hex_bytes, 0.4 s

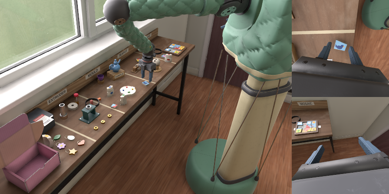R 666 694 2070, -59 59 55, 52 -25 82, 110. L 43 883 1486, 0 100 0, 72 0 -69, 55. Base. Camera 927, 2 57 82, 100 -4 0

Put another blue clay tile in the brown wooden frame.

80080080080080080000079581C8437F980585D7FD800800800
